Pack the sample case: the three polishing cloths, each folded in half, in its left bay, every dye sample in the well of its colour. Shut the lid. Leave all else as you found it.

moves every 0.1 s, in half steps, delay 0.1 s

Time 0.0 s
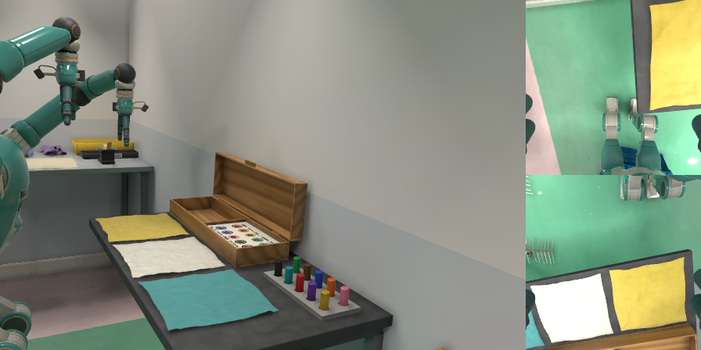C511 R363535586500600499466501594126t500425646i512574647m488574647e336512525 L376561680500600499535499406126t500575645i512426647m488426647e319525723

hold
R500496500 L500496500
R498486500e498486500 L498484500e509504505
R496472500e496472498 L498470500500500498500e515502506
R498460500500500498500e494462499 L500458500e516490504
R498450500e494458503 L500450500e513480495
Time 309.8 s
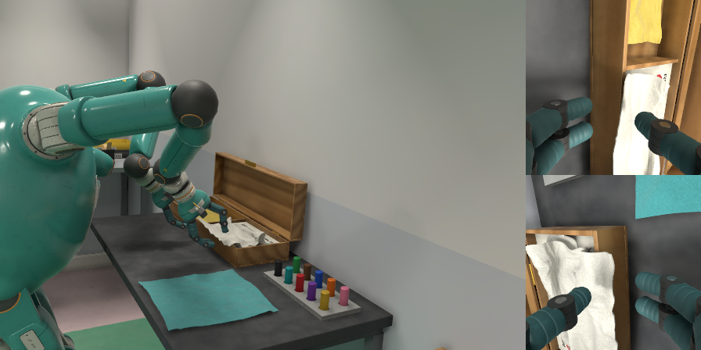C511 R471608562554579530431562461036t500473645i512526647m488526647e464516491 L450606603564568535560427533034t500527646i512475646m488475646e409512632

R514516507502500496500 L514512507503500495500
R514510507 L514508507
R515508508501500499500 L512510508500500497500
R516506510503500497500 L515508508500500497500
R518504511 L516506510
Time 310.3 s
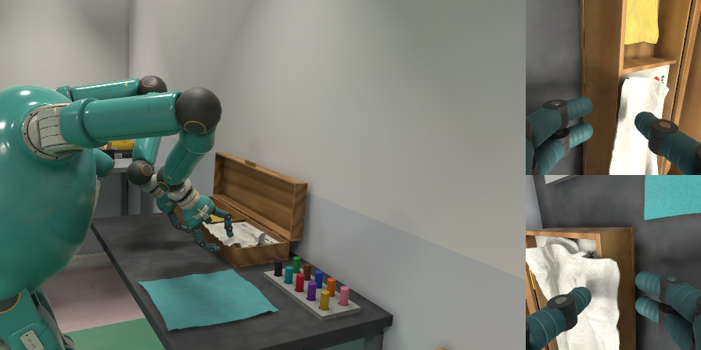C511 R475611564556577531433564463036t500473645i512526647m488526647e465519492 L454609605567565537557424531034t500527646i512475646m488475646e410515632

R521500511 L516502510501500499500
R518498511 L516500510
R515498508e501490510 L515500508e499496501
R508494506e499488508 L511498506
R504490502e497492503 L507494502
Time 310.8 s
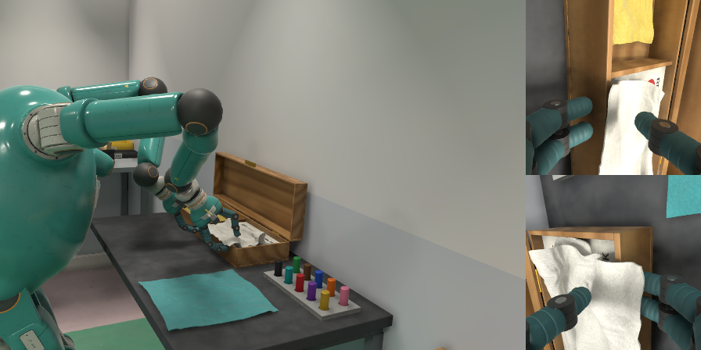C511 R480611567556576532433565463036t500473645i512526647m488526647e465517494 L458609607567564537556423531034t500527646i512475646m488475646e410515632

R503490500 L504494502
R500490500 L503494500
R500494500 L500496500
hold
hold
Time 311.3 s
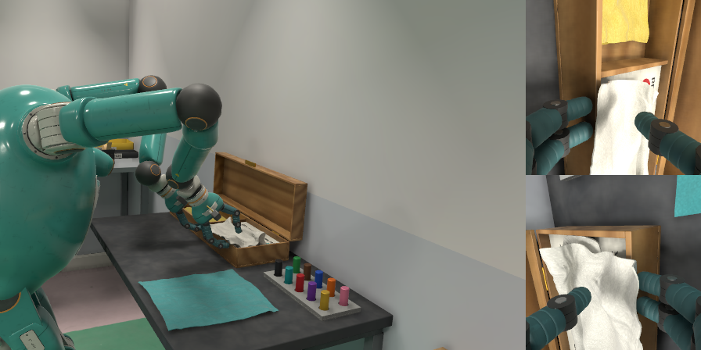C511 R480608567556576532433565463036t500473645i512526647m488526647e465516493 L459608608567564537556423531034t500527646i512475646m488475646e410514633

hold
R499502499t500505500i500495500m500495500 L499500499t500495500i500504500m500504500
R496504498 L497502500
R496504498t500505500i500495500m500495500 L496504498t500494500i500504500m500504500
R496502498t500505500i500495500m500495500 L496506498t500495500i500504500m500504500
R496502498t500505500i500495500m500495500 L497504497t500495500i500504500m500504500
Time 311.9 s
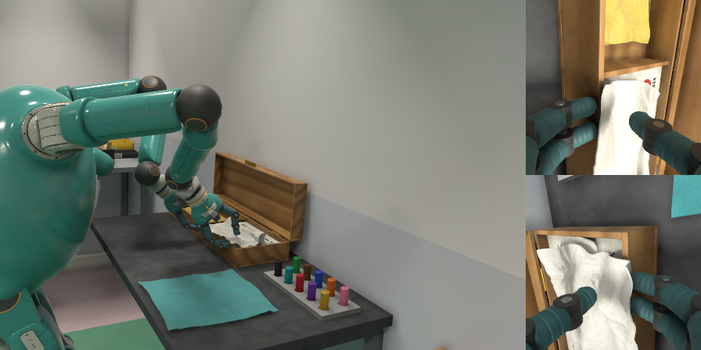C511 R480609566557576532433565463025t500479645i512520647m488520647e465517493 L458609607567564537556423531023t500520646i512479646m488480646e410515633

R496504498t500505500i500495500m500495500 L497504497t500495500i500504500m500504500
R496504498t500505500i500495500m500494500 L496504498t500495500i500504500m500504500
R496504498t500505500i500495500m500494500 L496504498t500495500i500504500m500504500
R496502498t500505500i500495500m500494500 L497504500t500495500i500504500m500504500
R496504498t500505500i500495500m500494500 L497504500t500495500i500504500m500505500
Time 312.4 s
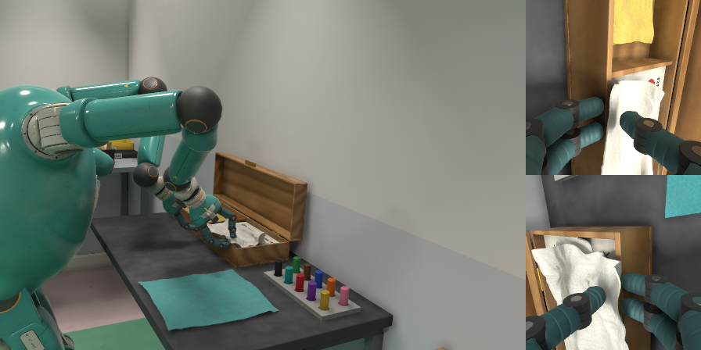C511 R479610566556576532433565463009t500487645i512513647m488512647e465518493 L457610607567564537556423531010t500513646i512485646m488486646e410516632

R497504497t500505500i500495500m500494500 L496504498t500495500i500504500m500505500
R497504497t500505500i500495500m500494500 Lt500495500i500504500m500505500
R497502497t500505500i500495500m500497500 L497504497t500496500i500505500m500505500
R496502498t500505500i500495500m500500499 L496504498t500495500i500505500m500505500
R496504498t500505500i500494500 Lt500494499i500505500m500505500
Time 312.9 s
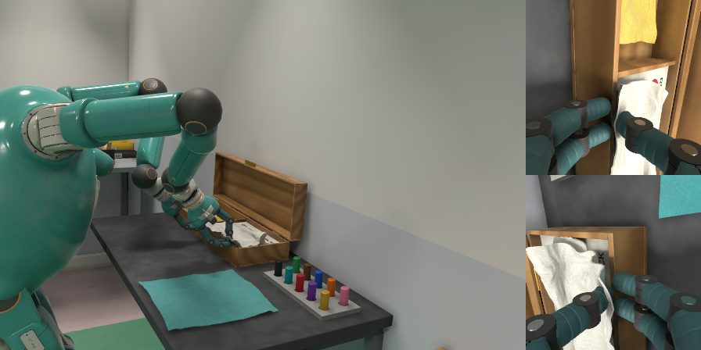C511 R478611565557576532434565463000t500493646i512507647m488508647e465518493 L456610606567564537556423531000t500508647i512491647m488492647e411516632

R496506498t500504499i500494499 L497504500t500498499i500505500m500505500
Rt500507497i500494497m500493498 L499506499i500506500m500501500
Rt500517491i500487493m500485494 Li500507499
Rt500525485i500481489m500479490 Lt500495498i500503499m500503499
Rt500527484i500480489m500479490 Lt500490496i500505497m500506497
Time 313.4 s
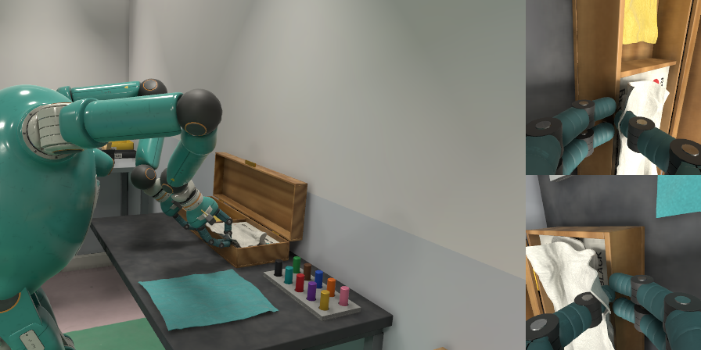C511 R477611565557576532434565463000t500493646i512504646m488505646e465519493 L456611606567564537556423531000t500510647i512494648m488494647e411517632

Rt500526484m500481490
Rt500524486i500483491m500483491
Rt500520489i500487493m500487493 Lm500505498
Rt500516492i500490495m500490495
R499500498t500512494i500493497m500493497 L500500500498500501500
R499496498497500503500 L500496500498500504500
R499490499498500504500t500513493i500492496m500492496 L501488501497500505500
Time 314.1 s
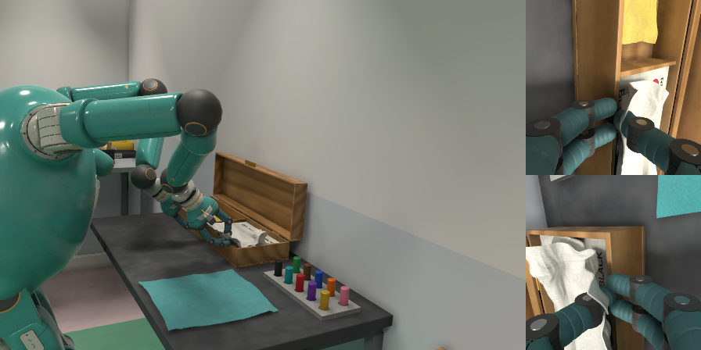C511 R477611565557576532434565463000t500493646i512503646m488504646e465518493 L456611606567564537556423531000t500508646i512495647m488496646e410516632

R500482500498500504500t500514493i500491496m500491496 L503482503495500507500t500491496i500505498m500505498
R501474501498500504500t500515492i500490495 L501476501495500510500e489468512
R501472501497500505500t500516492m500490495 L501472501495500510500
R503472500495500507500i500489495m500489495e490466498 L504470502494500511500t500491496m500506498
R504472502495500507500t500517491e489466499 L505472503495500512500i500506497m500507497
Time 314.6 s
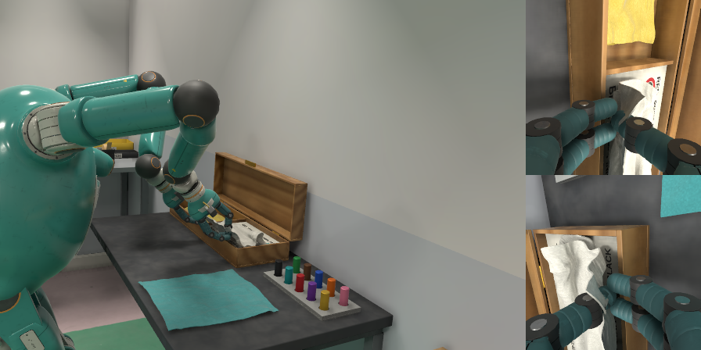C511 R477605565553579530431561461000t500494646i512503646m488504646e463512491 L456605606562571534562429534000t500507646i512495647m488495647e408508636

R505472503495500507500t500518490i500488494m500488494e489470496 L507472505495500512500t500490495i500507497
R508470503495500507500t500519490i500487494m500487494e489470496 L507470505494500511500t500489495m500508497
R505480503497500508500t500520489i500487493 L505480503492500512500t500488494i500508496m500509496
R507478505497500505500i500486493m500486493 L505478503495500510500t500487494
R505482503498500504500t500521488 L505482503497500505500i500509496m500510496
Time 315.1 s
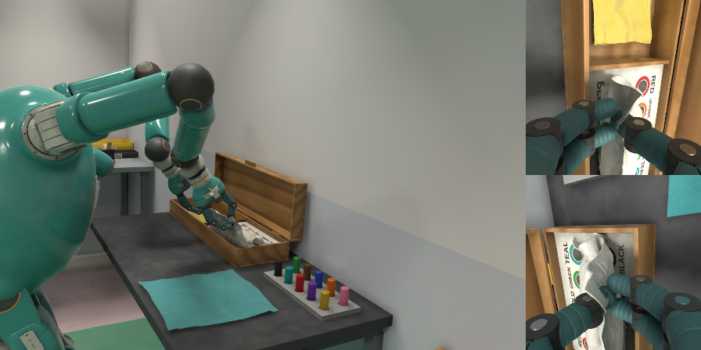C511 R479598566548584527427555459000t500494646i512503646m488504646e460505490 L458598607554579530569439538000t500506646i512495646m488496647e404502641

R503490500i500485492m500485492 L503490500498500504500t500486493m500510495
Rt500522487i500484492m500484492 Lt500485493i500510496m500511495
Rt500523487 L501500501t500485492i500511495m500512495
Rt500524486i500483491m500483491 Lt500484492
Rt500524485 Lt500483491i500512494m500513494
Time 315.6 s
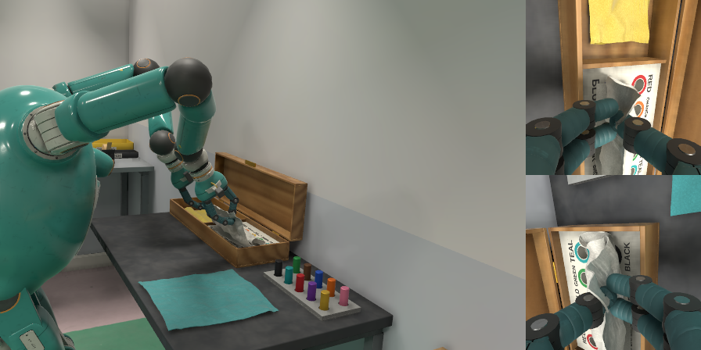C511 R479596566547584526426554459000t500495645i512503646m488504646e460504490 L458596607552581529571441539000t500505646i512496646m488496647e403501642

Rt500525485m500482491
Ri500482491 Lt500482490i500513494m500514493
R500500500 L500500500t500481489i500514493
R503494500499500501500 L501494501499500501500m500515492
R504488502i500483490 L504488502t500480489i500514493m500516492
R508478503 L507478505497500503500t500479488i500515493
R512470505500500503500 L510468505498500504500t500479487i500516492m500517491e487478506
R517458507498500504500 L512458508497500505500t500478487e483472507
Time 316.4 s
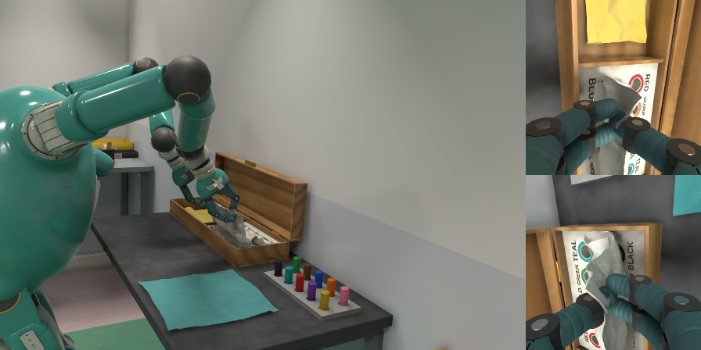C511 R481593567546585526426553459000t500495645i512502646m488504646e458502489 L460592608550582528572442540000t500505645i512497646m488496646e401498644

R517452507497500505500 L512452508497500505500t500477486i500516491m500518490
R515450508 L512450511497500505500i500517491
R515450508497500503500e485472498 L512450511498500507500t500476485m500519490
R514450507497500505500 L514448509498500507500
R512448508 L511448509497500505500
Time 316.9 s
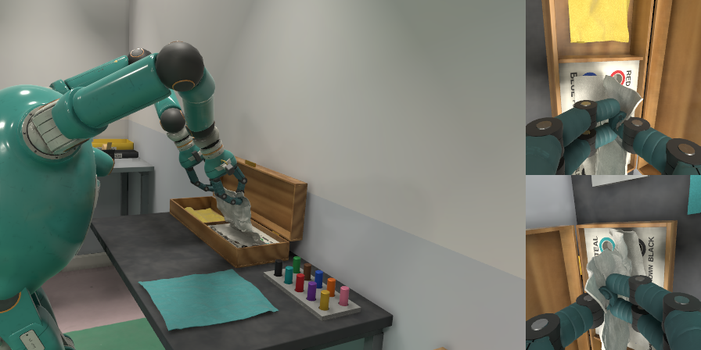C511 R485580569543587524424549457000t500495645i512502646m488504646e454494488 L463579610546585525575448541000t500505645i512497646m488497646e396492647

R511444506498502504500 L509446510497500505500
R509440508 L509442510497500505500
R509438508497500503500 L508438509498498504500
R508436506e486478502 L506436510498498504500e480476502
R507436507499500501500e486478499 L506436510498500504500
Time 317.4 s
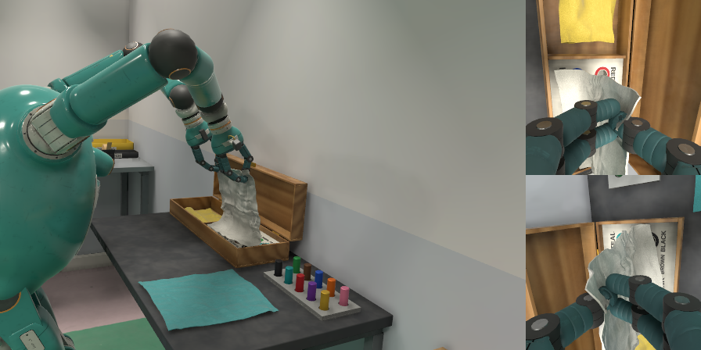C511 R487564571540589522422545457000t500495645i512502646m488504646e451490488 L465564612542588523577452543000t500505645i512497646m488497646e392487649

R505440509500500503500e490482506 L506440510498500504500
R506450510498500504500 L505450512498500504500
R506460510 L503460513498500504500
R505474514499500501500 L503476516498500504500
R503484519 L502484520
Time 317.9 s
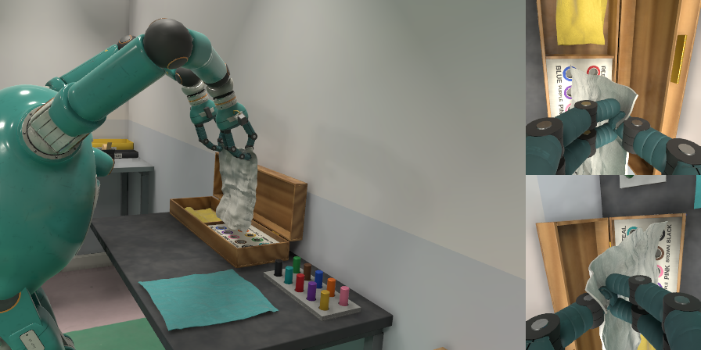C511 R489550574538590521421543456000t500495645i512502646m488504646e449486490 L466550615538590521579456543000t500505645i512497646m488497646e388484651

R500492527 L498492528
R495494537 L495494537
R492496545 L491496548
R488496553 L488496556
R486498560e502484562 L486498560
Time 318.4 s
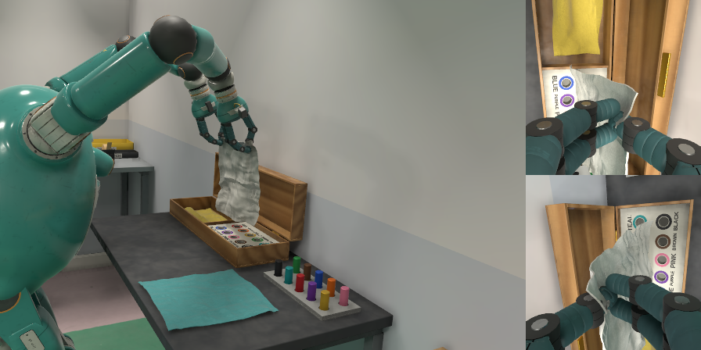C511 R487548583537590521421543456000t500495645i512502646m488504646e451483500 L465548624538590520579457544000t500505645i512497646m488497646e384484658

R486498563 L486498563
R485498561500500500500 L483498563
R483500563 L482498561
R483502560 L482498558
R484502554 L482500556
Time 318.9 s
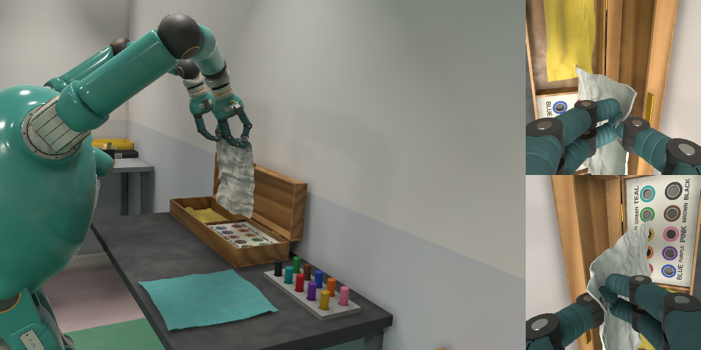C511 R483547600537590521421543456000t500495645i512502646m488504646e451481517 L461547641538590520579457544000t500505645i512497646m488497646e375486669

R484502551 L484500551
R484502551 L484500551e473502521
R484502551 L484502551
R484504549 L484502549
R484504549e490502552 L483504550
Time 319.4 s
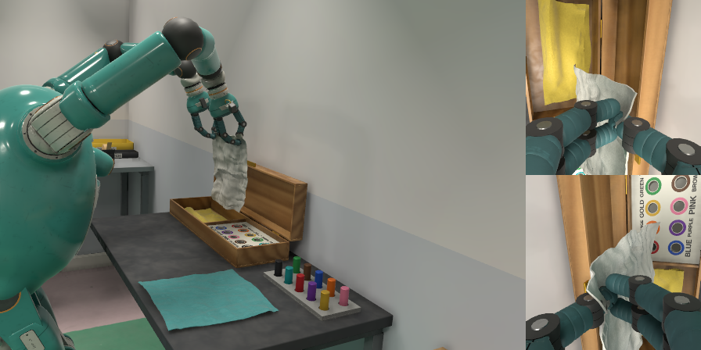C511 R479547614538590521421543456000t500495645i512502646m488504646e450481530 L456547655538590521579457543000t500505645i512497646m488497646e367487676

R483506550e486500550 L483504550
R483504550 L483504550
R483506550 L483504550
R483506550 L484504549
R484508549 L484506549
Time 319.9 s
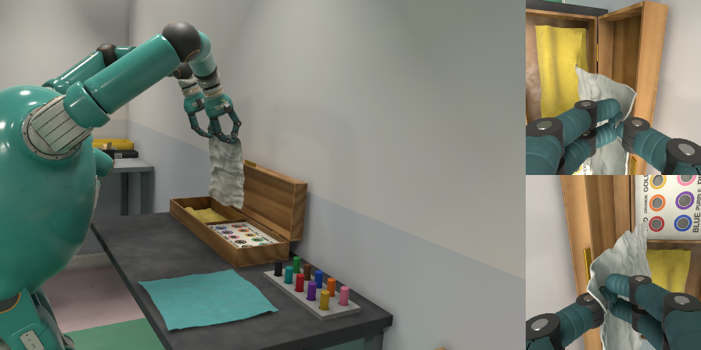C511 R475549628538590521421543456000t500495645i512502646m488504646e446483544 L451549668538590520579457544000t500505645i512497646m488497646e359491682

R485506543 L486506544
R486504536 L488504535
R491504524 L490504525
R495504515 L495504515
L498502507
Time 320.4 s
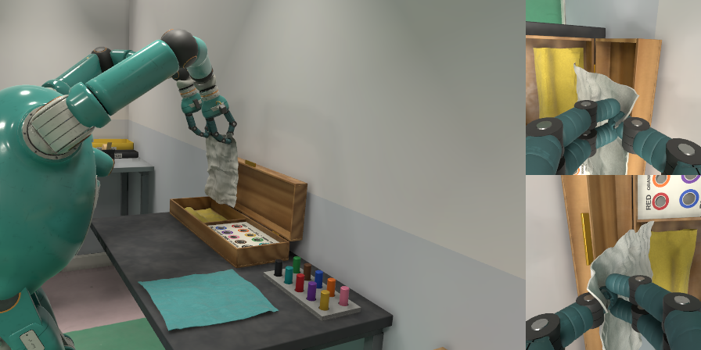C511 R471550637538590521421543456000t500495645i512502646m488504646e444486552 L448550678538590521579457544000t500505645i512497646m488497646e354493685

R500500503499500501500 L500500503
hold
hold
hold
hold
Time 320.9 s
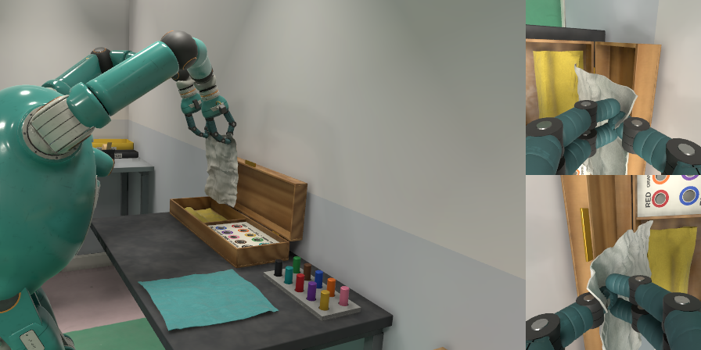C511 R471550638537591520421542456000t500495645i512502646m488504646e444486552 L448550679538590521579457544000t500505645i512497646m488497646e354493685

hold
R501502502 L501500502
R503504503 L502502506
R505510509 L505506512
R505514512 L508510515
R506518513 L509512513
R509518511 L508514512e509500498
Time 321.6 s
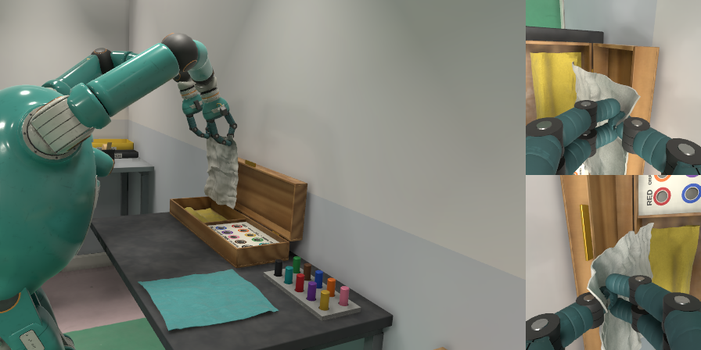C511 R472553640537591520421542456000t500495645i512502646m488504646e444488555 L449552681538590521579457544000t500505645i512497646m488497646e355494686

R509522508 L508518509
R508524506 L508518506
R508526506 L507524505
R507524505 L508522503
R505526503 L507524502
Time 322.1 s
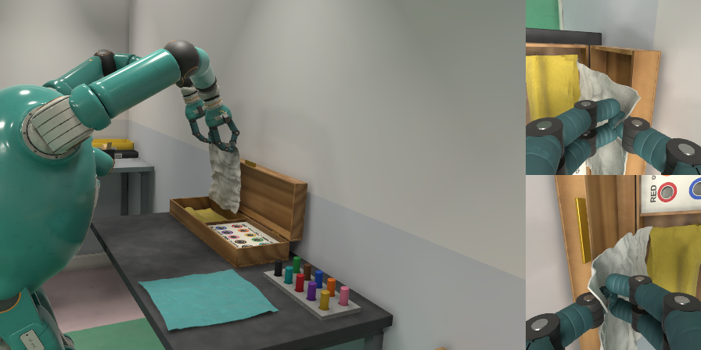C511 R474559642537591520421542456000t500495645i512502646m488504646e445492557 L451557683538590521579457544000t500505645i512497646m488497646e357496686

R505526503 L505524503
R504522502 L503522503
R503520500 L501520501499500501500
R503516500 L500516500
R501510501 L500510500
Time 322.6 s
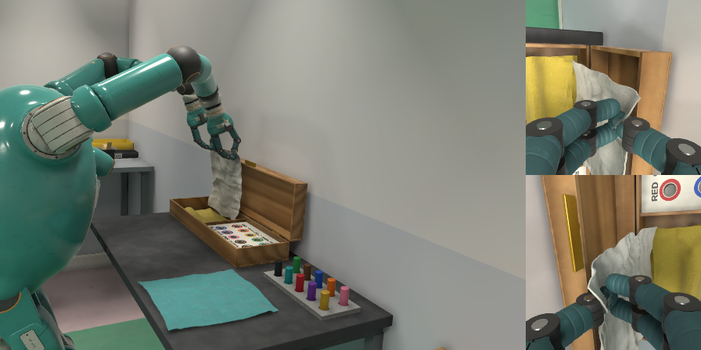C511 R475565643537591520421542456000t500495645i512502646m488504646e446495558 L452563683537591520579458544000t500505645i512497646m488497646e359498686

R500504500 L500504500
hold
hold
hold
hold
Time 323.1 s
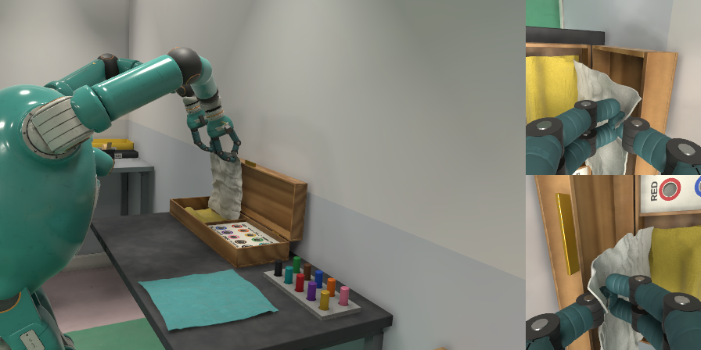C511 R475566643537591520421543456000t500495645i512502646m488504646e446495559 L452564683537591520579458544000t500505645i512497646m488497646e359498686

hold
hold
R504502502 L501504501
R505506503 L504508502
R505512503 L505512503
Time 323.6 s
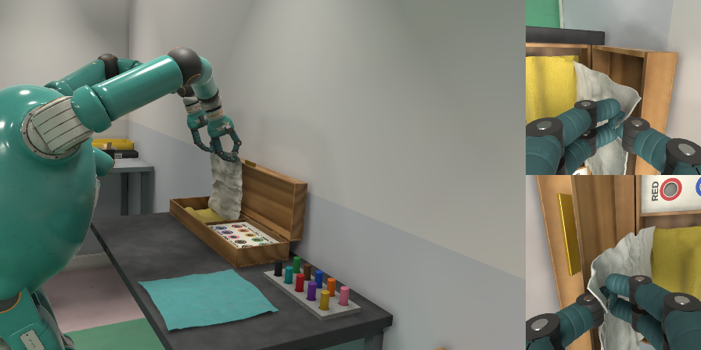C511 R476567643537591520421542456000t500495645i512502646m488504646e446496559 L453564684537591520579458544000t500505645i512497646m488497646e359498686

R504516502 L504514502
R499518499 L496518498
R490520495 L489520494
R485518492501500501500 L485518492
R482516489500500503500 L482516492500500503500
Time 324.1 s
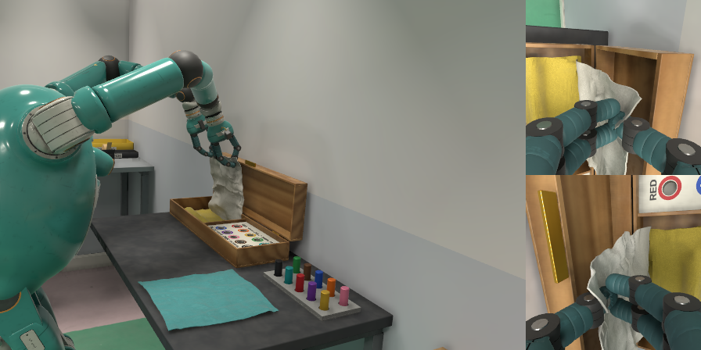C511 R475571642537591521421542456000t500495645i512502646m488504646e447497559 L451569683537591520579458544000t500505645i512497646m488497646e359500687

R482514489498500504500 L481516490498500504500
R482516489 L481514490498500504500
R481516490498502504500 L481514490497500503500
R482514489497500505500 L482516492497500503500e493496501
R484516490497500505500 L484518490497500505500
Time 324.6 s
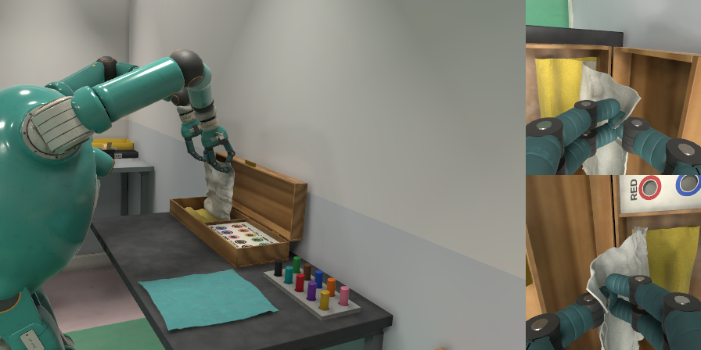C511 R470575639534592519419539455000t500495645i512502645m488504646e447497558 L446573680534592519581461544000t500505645i512497646m488497646e357500688

R484518490 L484516490497500505500
R484520490497500503500 L484518490497500505500
R485516492497500505500 L482518492498500504500
R484518490497500505500 L483518493498500504500
R484518490497500505500 L485518492497500505500
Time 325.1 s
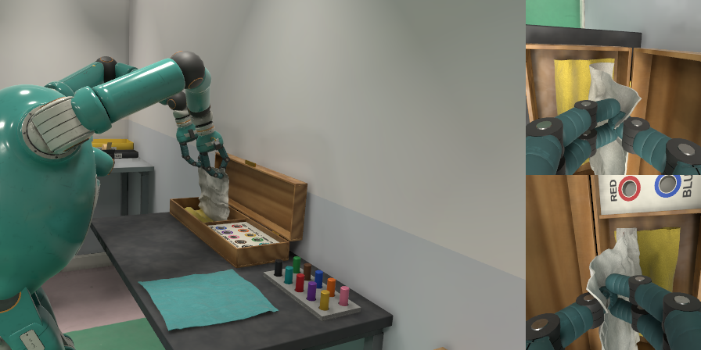C511 R465580637530594517418535455000t500495645i512502645m488504646e448498558 L442578678530594517582465545000t500505645i512497646m488497646e356501689

R484518490i500483491 L484518490497500505500
R485518492497500505500 L484518490498500504500
R485518492497500505500 L483518493497500505500i500517491
R485518492495500507500 L483518493495500507500
R484518490497500508500e500502503 L485518492497500508500
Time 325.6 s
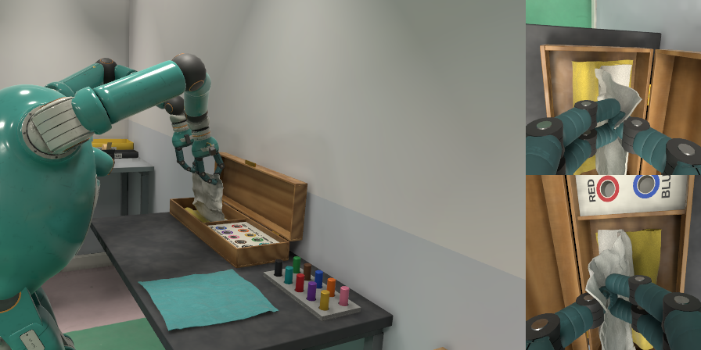C511 R461585635526596514416529454000t500495645i512502645m488504646e449500558 L437583675526596514584471546000t500505645i512497646m488497646e356502689

R485518492497500508500e501504501 L485518492497500508500
R485518492495500507500 L484518490497500508500
R486518491494500508500 L485518492495500507500
R485518492495500510500 L485518492494500508500
R485518492497500508500 L485518492495500510500
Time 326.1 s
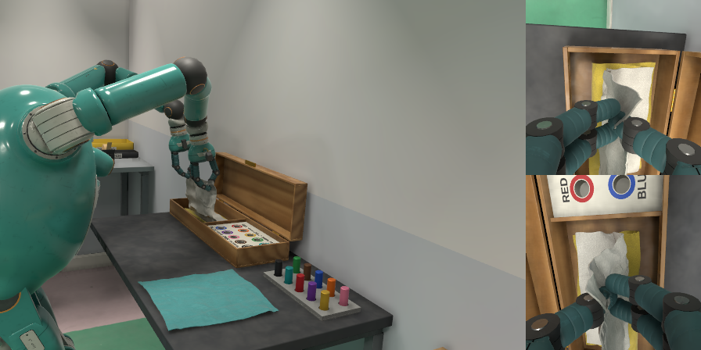C511 R456590632518598510414521453000t500495646i512502645m488503646e450502559 L433588673518598510586479547000t500505645i512497646m488497646e357504690

R485518489495500507500 L485518492497500508500
R485518489495500507500 L483518493495500507500
R485518492495500510500 L483518493495500510500
R485518492495500510500 L485516492495500510500
R488516492495500510500 L488516492497500508500
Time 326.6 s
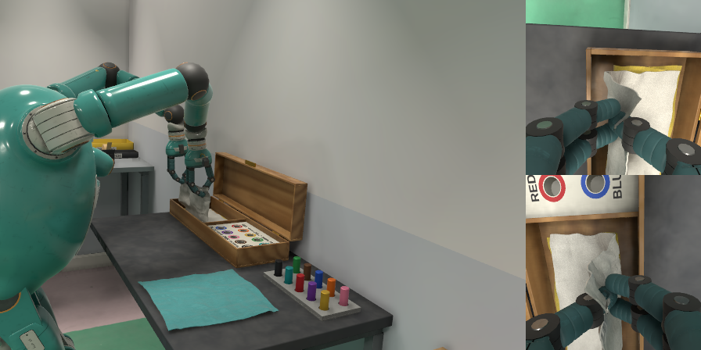C511 R452595630511599506413512452000t500494646i512502645m488503646e451505559 L429593670511599506587488548000t500505645i512497646m488498646e358506690

R489514494495500507500 L489514494495500507500
R493510495497500505500 L492510497497500505500
R496506498 L494506500
R499502499 L497502500499500501500
hold
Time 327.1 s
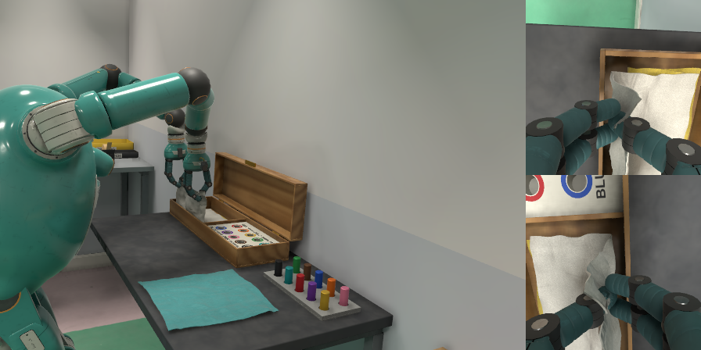C511 R450598629506600504413507452000t500494646i512502645m488503646e452507559 L427595669507600503587493548000t500505645i512497646m488498646e359507690

L500500500
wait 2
R503502500 L503502500
R506506500499500501500 L505506503500500503500
R510512502498500504500 L510510505e516500494
R512516505498500504500 L512516505498500504500
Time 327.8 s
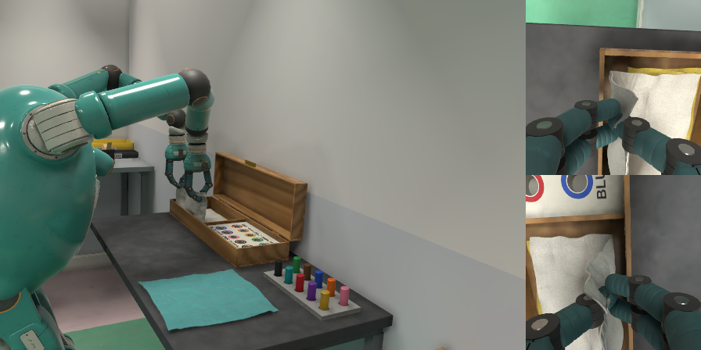C511 R451599629505600503413506452000t500494646i512502645m488503646e452509559 L428597670505600503587494548000t500505645i512497646m488498646e361507690

R517520507497500505500 L518520505497500505500
R519520507497500505500 L521522508497500505500
R521522508497500505500 L521524508497500505500
R521522508497500505500 L521522508
R521522508498500504500 L521524508498500504500
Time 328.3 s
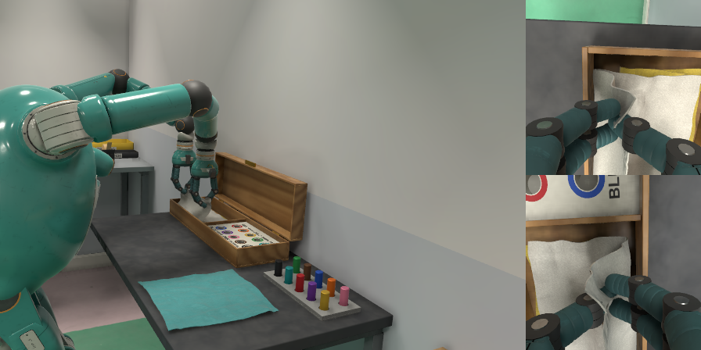C511 R456605631500600500413500451000t500494646i512502645m488503646e453517562 L433603672501600500588499548000t500505645i512497646m488498646e368512688

R521520508498500504500 L521524508498500504500
R521520508 L521524508498500504500
R521520508499500501500 L522522510
R524520509 L522520510
R522520510500500497500 L521520508500500497500
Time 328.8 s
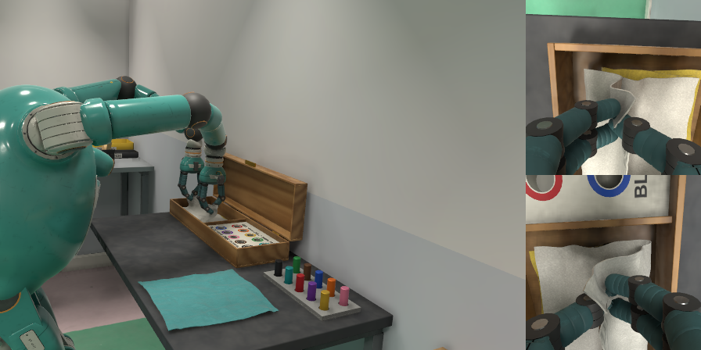C511 R462610633498600499413497451000t500494646i512502645m488503646e452525565 L439609674498600499588502548000t500505645i512497646m488498646e374518686

R519516507502500496500 L519518507
R517512507 L517516507502500496500
R512508505503500497500 L512510505
R507506502 L508506503
R506502500
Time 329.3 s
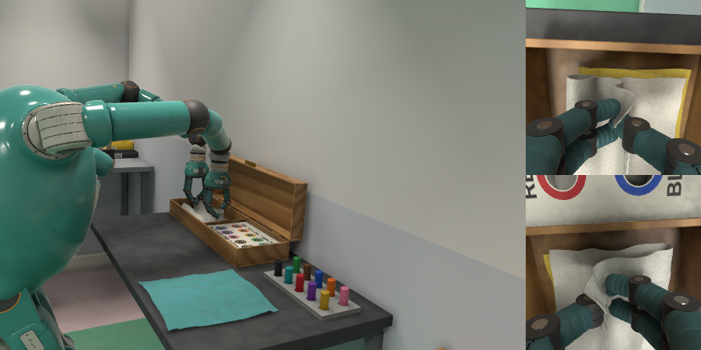C511 R466613635500600500413500451000t500494646i512502645m488503646e452528566 L443612676500600500588500548000t500505645i512497646m488498646e377521685

hold
hold
hold
R501502501500500497500 L503502503501500499500
L505504503502500496500
R505504503502500496500 L510506505502500493500
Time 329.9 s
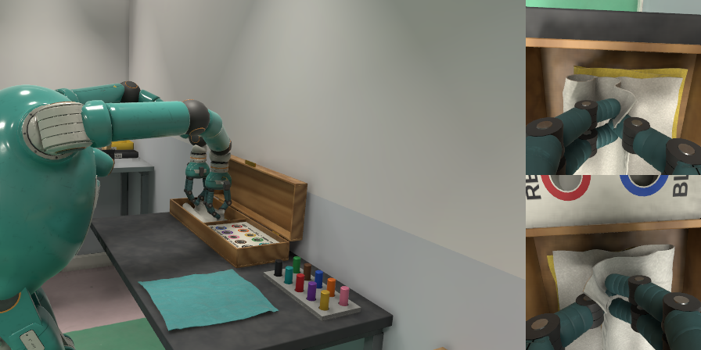C511 R466614635501600500413501451000t500494646i512502645m488503646e451528567 L444613676502600501588498548000t500505645i512497646m488498646e377521685

R508506506505500493500 L511506506505500490500
R508510506506500492500 L514508509506500489500
R510510505506500492500 L515510511508500488500
R510510505505502490500 L514510509508500485500
R510510505505502490500 L515510508508500485500
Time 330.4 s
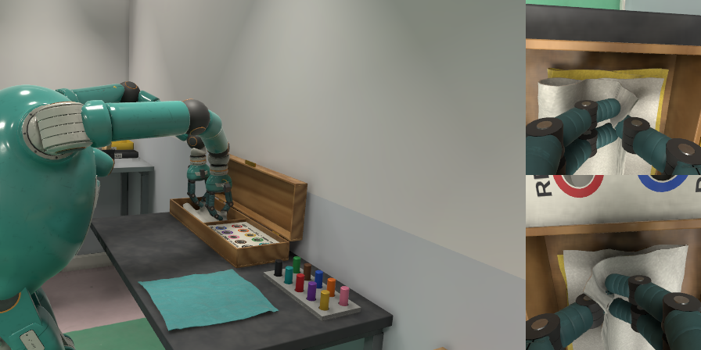C511 R469616637509599505413510452000t500494646i512502645m488503646e451528566 L447615678512599507587486548000t500504645i512497646m488498646e376521686

R508508506505500490500 L514508509508500485500
R508508506505500490500 L511510506507500486500e501494499
R507508505505500490500 L509508508506500489500e501494499
R505506503505500493500 L508506503505500490500
R504502502503500495500 L505504503503500492500
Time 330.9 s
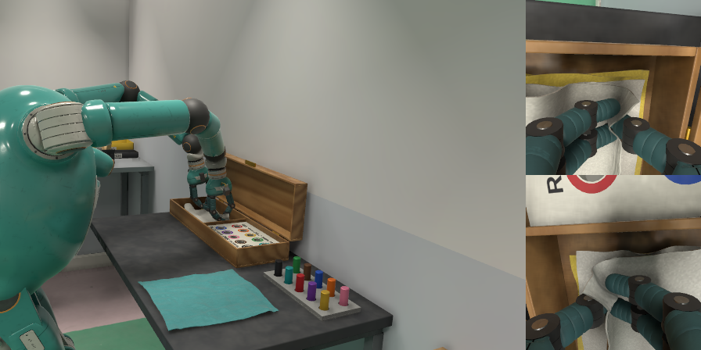C511 R471618638517598510414519452000t500495646i512502645m488503646e451527567 L451617681523596513585473546000t500504645i512497646m488498646e376520686

R504502502502500496500 L504502502503500495500
hold
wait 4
Rt500524485m500483491 Lt500477486
R500500500501500499500t500515490i500491494m500491494 L500500500501500499500t500486491i500509494m500509494
Rt500498497i500506499m500505499 Lt500503498i500494499m500494499
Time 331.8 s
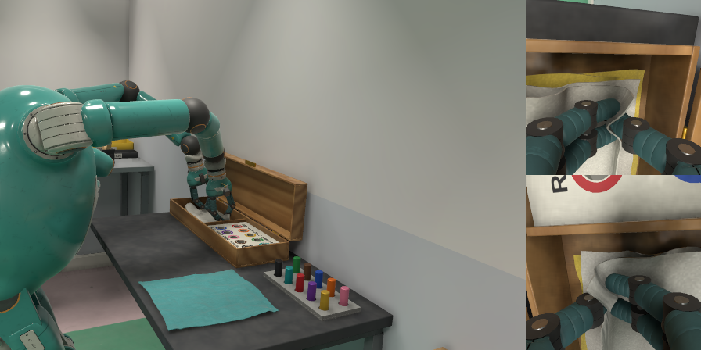C511 R471618638519598511415521453000t500495646i512502645m488503646e451526567 L451617681526596514584471546000t500504645i512497646m488498646e376520686

R500498500500500497500t500486500i500517501m500515501 L499498501500500497500t500515501i500484501m500484501
R500498500502500496500t500484501i500518502m500517502 L499498501500500497500t500518502i500483502m500482502
R499498501502500496500t500486502i500515502m500514502 L499498499502500496500t500515501i500487501m500486501
R500500500502500496500t500494501i500506501m500506501 L499498499t500506500i500494500m500494500
R499500499502500496500t500499500i500501500m500501500 L499498499501500499500t500501500i500498500m500499500
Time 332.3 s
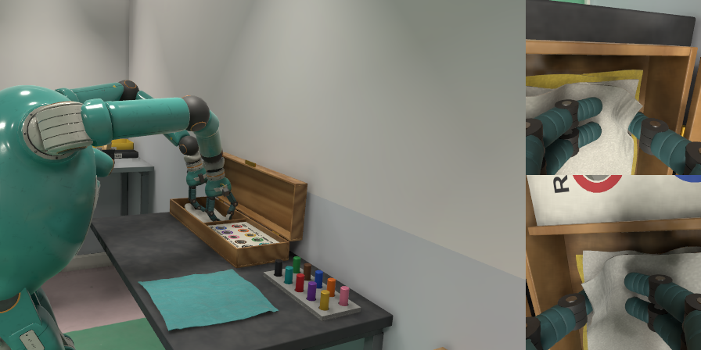C511 R471618639522597512415525453025t500479646i512520647m488520647e451525567 L451617681528595515583468545024t500522645i512480646m488480647e375520686

R500498500503500497500 L498498501502500499500
R500498500503500497500 L497500500500500497500
R500500500 L499500499500498497500i500501500
R500500500500500497500
hold
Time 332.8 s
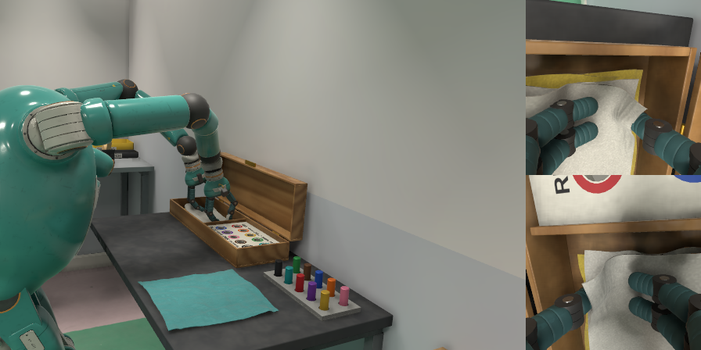C511 R471618638524596514416528454025t500479645i512520647m488520647e451523566 L451617681530594516582466546025t500521646i512480646m488480647e374519687

hold
R501496501 L500496500
R501492501501500499500 L500492500
R504486502 L500486500
R504482502502500496500 L500480500
